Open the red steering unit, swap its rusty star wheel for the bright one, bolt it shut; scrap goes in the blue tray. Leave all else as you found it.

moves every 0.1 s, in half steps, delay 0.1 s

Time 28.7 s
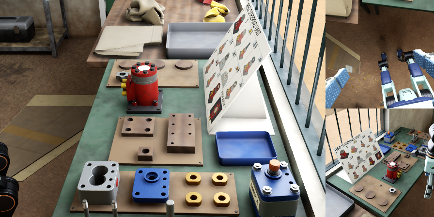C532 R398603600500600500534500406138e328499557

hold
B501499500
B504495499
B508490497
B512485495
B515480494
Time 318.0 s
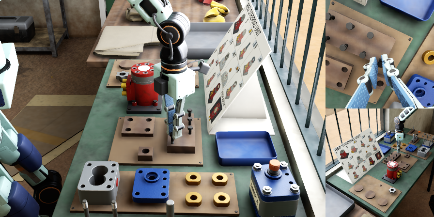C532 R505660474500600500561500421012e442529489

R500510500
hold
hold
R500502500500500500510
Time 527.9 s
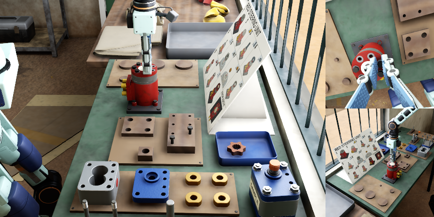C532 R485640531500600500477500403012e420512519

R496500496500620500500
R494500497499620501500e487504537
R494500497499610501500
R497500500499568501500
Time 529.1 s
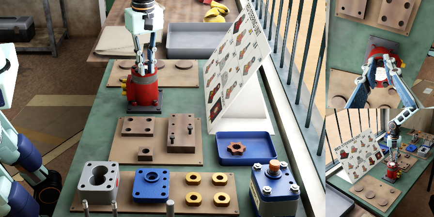C532 R485640530500600500425500434019e419512523

R503498506501380499500
R503498506501380499500
R500500506500384500500
R499500507500384500500
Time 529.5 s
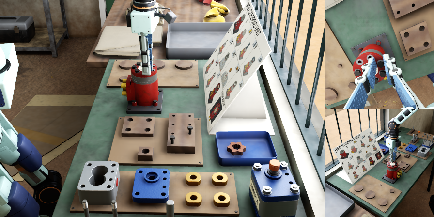C532 R485640532500600500505500400019e420511517

R497500506500382500500
R497500503500396500490
R499500501500480500500
R501500499500570500500
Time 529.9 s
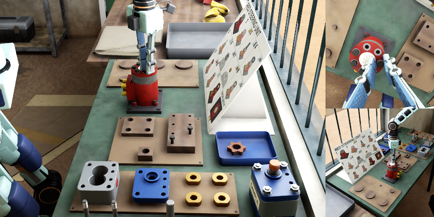C532 R485640533500600500568500427013e421511513

R504500496500612500500
R503500494500618500495
R501500493500618500495
R500500494500620500500
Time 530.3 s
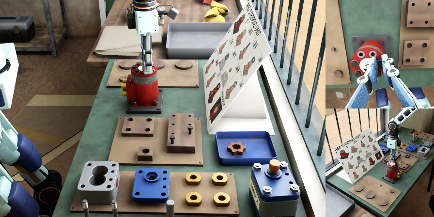C532 R485640532500600500499500400012e420511518

R498500496499618501500
R497500494499618501500
R496500496499620501500
R494500497500612500500
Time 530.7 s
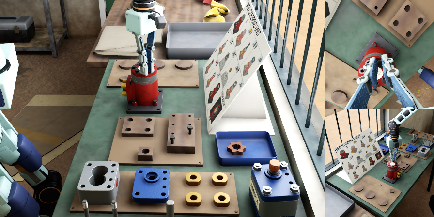C532 R484640530500600500414500448012e418512524

R497500500500566500500
R500500500499516501510
R503500503500454500507
R506500503500406500500
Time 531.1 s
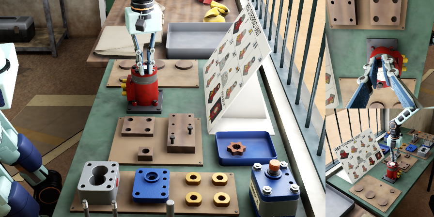C532 R484640530500600500408500461019e418512525

R504500501500384500500
R504500504501380499500
R503500506501382499500
R503498506500382500500
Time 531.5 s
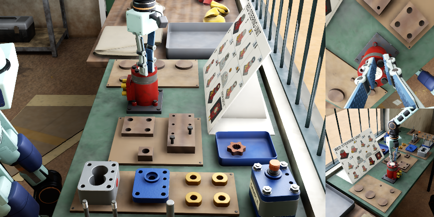C532 R485640531500600500472500404019e420512519

R502498507500382500500
R499500507500382500500
R496500504501382499500
R496500504501400499489
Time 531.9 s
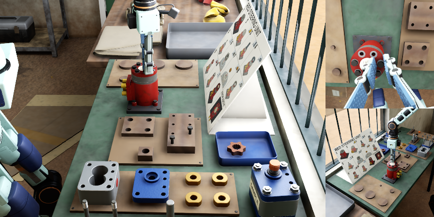C532 R485640533500600500547500412019e421511513

R499500501500480500500
R503500497500568500500
R504500496500610500500
R503500494500618500500
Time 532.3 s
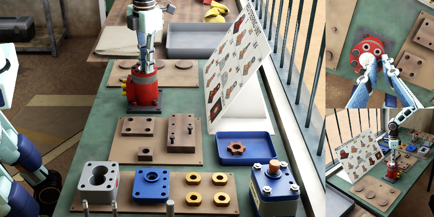C532 R485640532500600500543500410012e421511515

R503500494500618500495
R500500494500618500500
R500500494499620501500
R497500494499620501500
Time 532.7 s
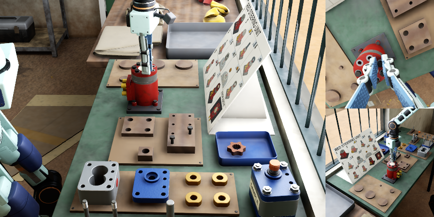C532 R485640531500600500446500416012e419512521

R496500496500618500500e488502536
R494500497500610500500
R497500500499570501500
R500500500499514501510
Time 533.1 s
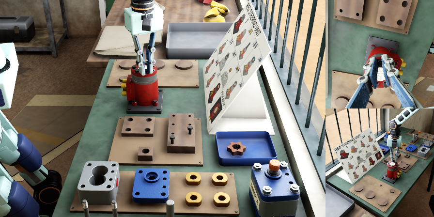C532 R484640530500600500404501472012e417512527

R503500503500454500507
R506500503500406500500
R506500503500384500500
R504500504501382499500
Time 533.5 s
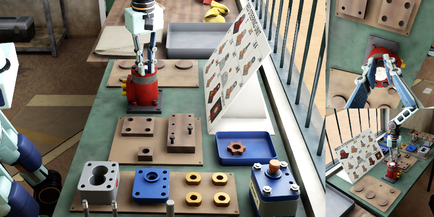C532 R485640530500600500425500434019e419512523

R503500506501384499500
R500500506500380500500
R500500506500380500500
R500500506500384500500
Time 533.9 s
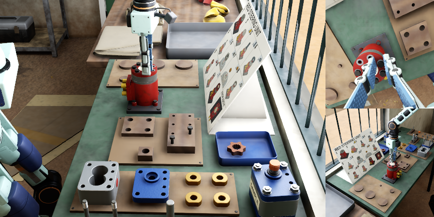C532 R485640532500600500506500400019e421511517

R497500506500384500500
R496500504500396500489
R500500500500482500500
R503500497500572500500
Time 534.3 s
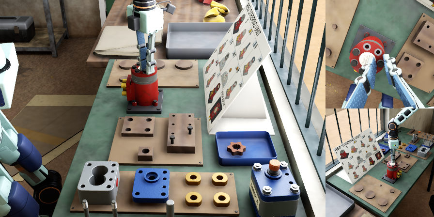C532 R485640533500600500568500427013e422511513

R504500496500614500500
R503500494500620500500
R501500493500618500495
R500500494500618500500
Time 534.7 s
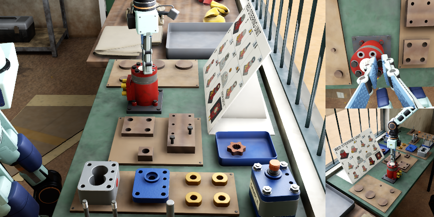C532 R485640531500600500488500401012e420511518

R498500496500618500500
R497500494499618501500
R496500496499616501500
R494500497499612501500
